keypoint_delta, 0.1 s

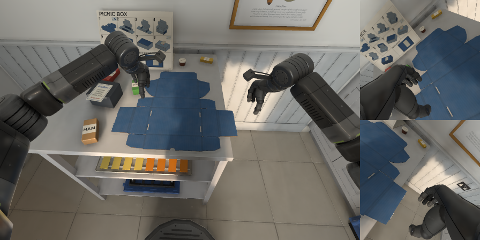R 283 477 458, -1 99 -15, 5 15 99, 60, tips 15 9 124, 21 84 125, 4 84 125, -12 85 122, -28 87 109. L -141 451 518, -1 99 -15, -4 -15 -99, 60, tips 15 -9 124, 21 -84 125, 4 -84 125, -12 -85 122, -27 -87 109. Base. Head 3 51. Camera 1475, 0 78 63, 100 0 0

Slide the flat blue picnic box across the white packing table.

R464534533500496491501501500t500501500i500501500m500500500r500499500l500500500 L463544518500495489501501498t500499500i500499500m500500500r500501500l500500500 B500500500
